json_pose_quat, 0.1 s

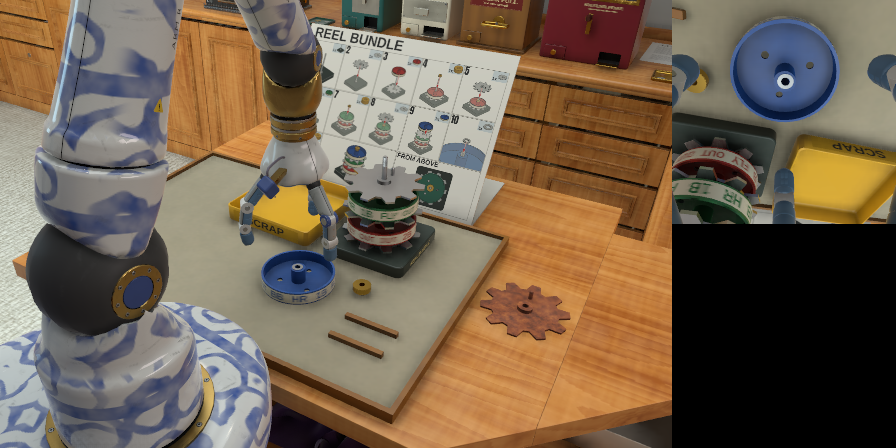R 403 72 101, 0 0 -100, 20 98 0, 123, tips 0 -70 147, 60 35 147, -60 35 147. Base. Camera -165 -411 572, 69 50 -53, 59 -80 1
{"arm": {"position": [0.403, 0.072, 0.101], "rotation": [0.002, 0.102, 0.995, -0.002], "gripper": 0.123, "thumb": [0.000, -0.070, 0.147], "index": [0.060, 0.035, 0.147], "middle": [-0.060, 0.035, 0.147]}, "base": [0.000, 0.000, 0.000]}

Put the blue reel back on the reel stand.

{"arm": {"position": [0.403, 0.073, 0.075], "rotation": [0.001, 0.102, 0.995, -0.001]}}
